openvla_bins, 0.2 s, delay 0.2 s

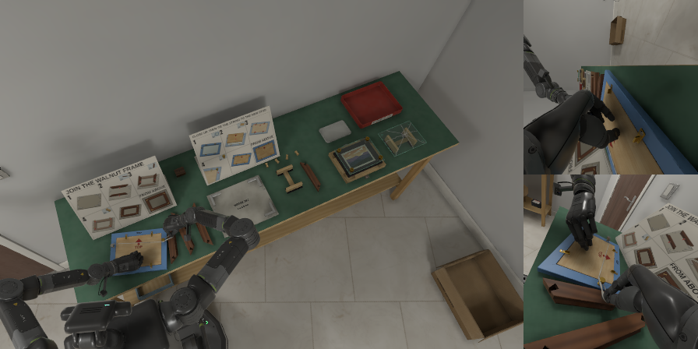R -422 282 1726, -17 57 80, -98 -15 -10, 0, tips 13 49 124, 24 48 125, 6 46 63, -10 43 56, -22 41 51. L -576 382 1687, 2 -23 97, -100 -3 1, 6, tips 14 -31 125, 15 -62 126, 6 -44 74, -10 -40 66, -21 -39 59. Base. Camera 1709, 1 -46 -89

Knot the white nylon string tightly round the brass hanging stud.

129 128 128 120 108 137 0 128 128 128 128 128 128 128 128 128 128 128 128 128 128 128 128 128 128 128 128 128 0 128 128 128 128 128 128 128 128 128 128 128 128 128 128 128 128 128 128
